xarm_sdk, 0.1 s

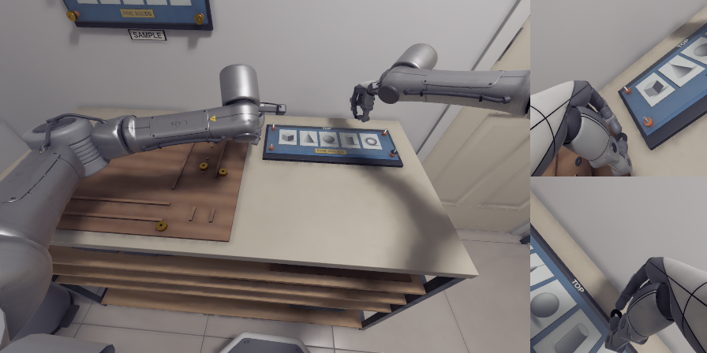R 817 -225 84, 0 0 -100, 94 35 0, 4, tips 17 36 122, 19 65 124, 7 47 73, -11 45 65. L 668 90 86, -2 0 -100, -100 1 2, 4, tips 17 -36 123, 19 -64 124, 7 -48 70, -11 -45 61. Base. Camera 135 8 519, 66 7 -75, 11 -99 0
right.set_servo_cartesian([817.5, -224.6, 84.2, 179.9, -0.1, 110.4])
right.set_gripper_position(33)
right.move_thumb(17.2, 35.6, 122.3)
right.move_index(18.6, 64.6, 124.0)
right.move_middle(7.1, 47.0, 73.1)
right.move_ring(-10.7, 44.7, 65.0)
left.set_servo_cartesian([668.4, 89.9, 86.3, 179.1, 0.2, -90.6])
left.set_gripper_position(34)
left.move_thumb(17.2, -35.6, 122.6)
left.move_index(18.5, -64.2, 123.7)
left.move_middle(7.2, -47.6, 70.1)
left.move_ring(-10.7, -45.4, 61.5)
base.move(0.0, 0.0, 0.0)

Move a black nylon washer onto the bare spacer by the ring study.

right.set_servo_cartesian([817.9, -280.8, 82.9, 180.0, -0.2, 100.9])
right.set_gripper_position(0)
right.move_thumb(17.2, 39.3, 121.1)
right.move_index(19.4, 60.7, 122.2)
right.move_middle(7.0, 47.1, 73.3)
right.move_ring(-10.7, 44.6, 64.2)
left.set_servo_cartesian([696.8, 52.9, 74.3, 180.0, 0.4, -89.1])
left.set_gripper_position(0)
left.move_thumb(19.2, -40.8, 121.3)
left.move_index(19.8, -59.1, 122.1)
left.move_middle(7.1, -47.6, 70.0)
left.move_ring(-10.7, -45.4, 61.4)
base.move(-0.1, 0.1, 0.0)
